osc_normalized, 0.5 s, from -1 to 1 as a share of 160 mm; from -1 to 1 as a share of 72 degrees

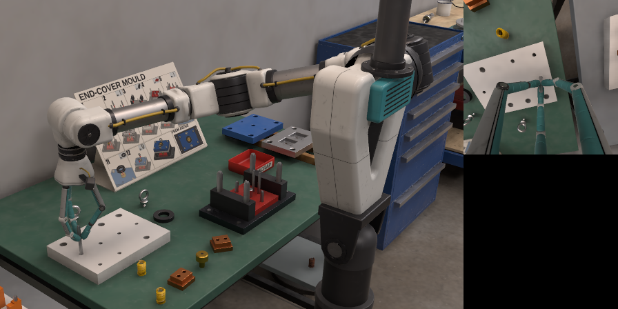R 578 213 932, 1 -1 -100, 72 70 0, 3, tips 0 -7 199, 7 4 199, -7 5 200. Base. Camera -454 1026 1735, 54 -73 -42, -80 -60 3

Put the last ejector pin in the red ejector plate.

[-0.029, -0.114, 0.586, 0.000, 0.000, 0.000, 1.00, 0.000, 0.000, 0.000, -0.008, -0.006, -0.001, 0.000, 0.000, 0.000, 0.000, 0.000, 0.000]
